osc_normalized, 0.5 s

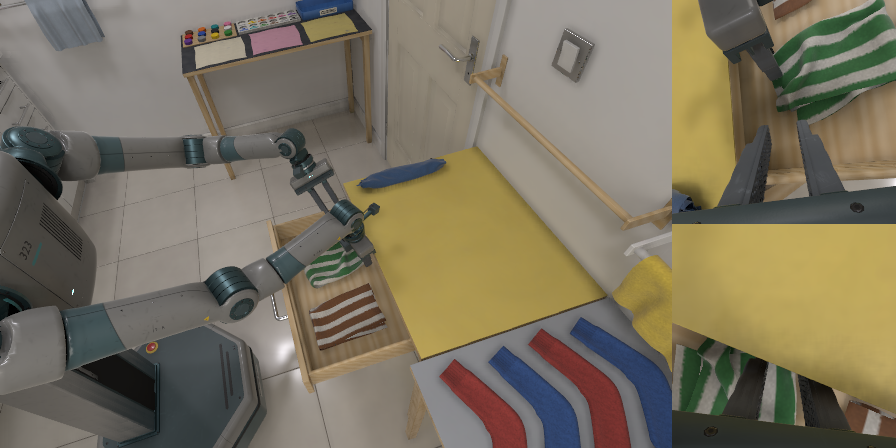R 772 45 664, 19 10 -98, 23 -97 -6, 31. L 727 179 756, 31 -44 -84, -94 1 -34, 30. Base. Camera 582 -583 1641, 12 63 -77, 95 -29 -9

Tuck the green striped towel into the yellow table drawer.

[-0.005, -0.002, 0.001, 0.005, 0.005, 0.001, 0.63, 0.000, 0.000, 0.000, 0.000, 0.000, 0.000, 0.53, 0.000, 0.000, 0.000]
